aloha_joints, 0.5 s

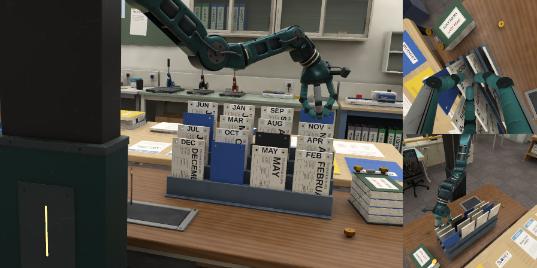R joints 50 44 65 -11 -58 -168, 463 -503 300, 8 -18 -98, -47 86 -19, 23, tips 0 -20 153, 17 10 152, -17 10 152. Torso joints 811. Base. Camera -815 -429 461, 96 21 -19, 23 -97 4
[0.878, 0.763, 1.129, -0.191, -1.017, -2.926, 0.15, 0.000, -0.020, 0.153, 0.017, 0.010, 0.152, -0.017, 0.010, 0.152, 0.811, 0.000, 0.000, 0.000]

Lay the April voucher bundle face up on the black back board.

[0.876, 0.765, 1.130, -0.193, -1.021, -2.925, 0.16, 0.000, -0.019, 0.153, 0.017, 0.010, 0.152, -0.017, 0.010, 0.152, 0.783, 0.000, 0.000, 0.000]
